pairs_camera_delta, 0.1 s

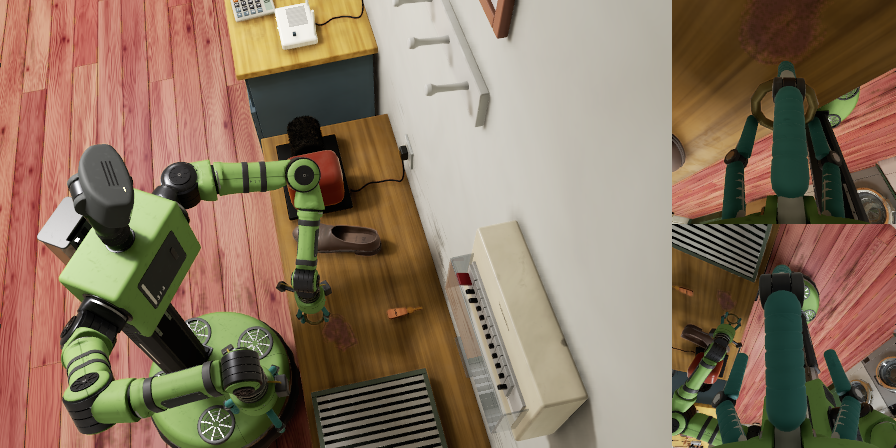R -142 365 1254, 8 51 86, -37 81 -45, 102. L -63 266 1865, 8 51 86, 3 86 -52, 66. Camera 2498, -8 -51 -86

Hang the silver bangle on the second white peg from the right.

R: position x=+0 y=+0 z=+0 | L: position x=+1 y=-42 z=-57 rotation rx=-0.2 ry=-1.0 rz=-1.7 grip=-10
